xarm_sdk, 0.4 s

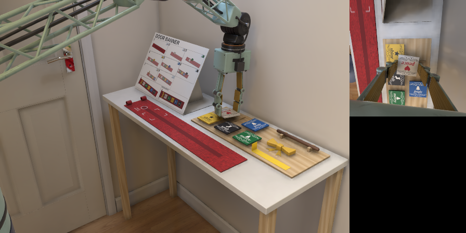R 1030 264 64, -9 0 -100, 99 -14 -9, 75. Base. Camera 103 -730 699, 50 74 -44, 82 -57 -4
arm.set_servo_cartesian([1029.6, 263.8, 63.5, -175.1, 0.5, 82.0])
arm.set_gripper_position(361)
base.move(0.0, 0.0, 0.0)

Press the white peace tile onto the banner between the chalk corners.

arm.set_servo_cartesian([949.1, 295.6, 81.0, -175.6, 0.4, 68.0])
arm.set_gripper_position(318)
base.move(-0.1, 0.0, 0.0)
